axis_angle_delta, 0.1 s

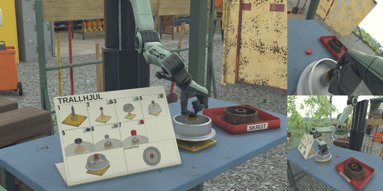R 594 104 125, 0 4 -100, -38 92 4, 13, tips 22 34 129, 23 79 130, 8 52 89, -13 48 80. Base. Camera 2029 -529 614, -93 27 -25, 28 96 0

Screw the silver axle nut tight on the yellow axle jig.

position: -0.2 0.0 0.1; rotation: -0.05 0.05 1.00 16.5; gripper: 1.3; thumb: 0.0 0.0 0.0; index: 0.0 0.0 0.0; middle: 0.0 0.0 0.0; ring: 0.0 0.0 -0.1
base: 0.0 0.0 0.0
